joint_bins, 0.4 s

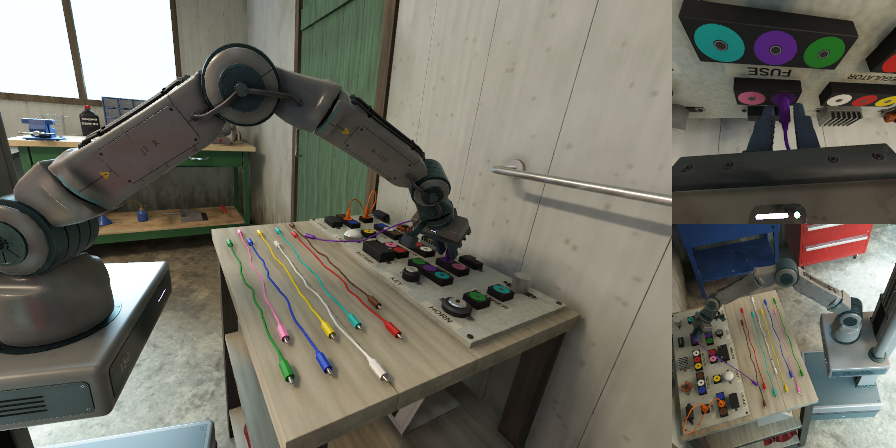R joints 10 48 15 72 18 28 -45, 813 47 53, 55 30 -78, -46 89 1, 20. Torso joints 387. Base. Camera 386 -521 318, 24 92 -31, 97 -23 7

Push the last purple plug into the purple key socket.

130 124 129 132 128 129 127 61 128 128 128 128
